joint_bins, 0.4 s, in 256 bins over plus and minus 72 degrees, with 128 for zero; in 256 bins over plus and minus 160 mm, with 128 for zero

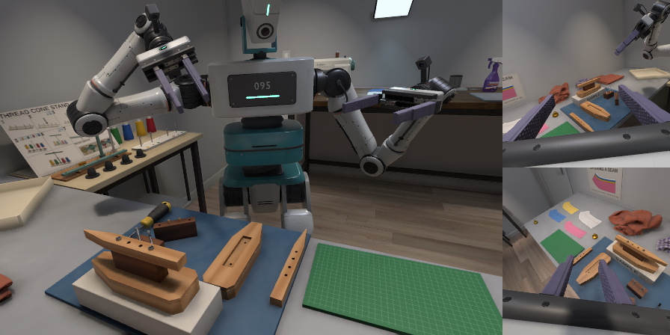R joints 72 56 -16 141 -89 98 65, 383 -166 341, 66 44 -61, 32 -90 -31, 50. L joints 8 26 43 129 -68 91 -29, 367 234 289, 46 -88 -7, -89 -46 2, 128. Torso joints 300. Camera 982 -40 422, -92 -1 -38, 1 100 -6

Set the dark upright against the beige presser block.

147 131 87 124 125 134 170 83 128 128 128 128 128 128 129 255 127
